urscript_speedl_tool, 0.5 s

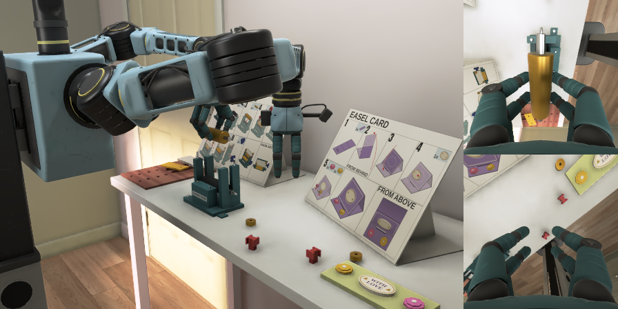R 107 295 929, 0 100 0, -12 0 -99, 33, tips 19 -25 131, 19 25 131, -19 25 131, -19 -25 131. L -59 281 1204, -1 100 0, -80 0 -59, 26, tips 19 21 130, 19 -22 131, -19 -22 131, -19 21 130. Base. Camera 479, -1 27 96, 100 3 0

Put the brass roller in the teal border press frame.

speedl(in_tool([0.000, -0.001, 0.000, 0.00, 0.00, 0.00]), a=5) # right
rq_move(178) # right
set_thumb([0.000, 0.000, 0.000]) # right
set_index([0.000, 0.000, 0.000]) # right
set_middle([0.000, 0.000, 0.000]) # right
set_ring([0.000, 0.000, 0.000]) # right
speedl(in_tool([0.002, 0.000, 0.072, 0.00, 0.00, 0.00]), a=5) # left
rq_move(229) # left
set_thumb([0.000, 0.000, 0.000]) # left
set_index([0.000, 0.000, 0.000]) # left
set_middle([0.000, 0.000, 0.000]) # left
set_ring([0.000, 0.000, 0.000]) # left
set_base([0.000, 0.000, 0.000])
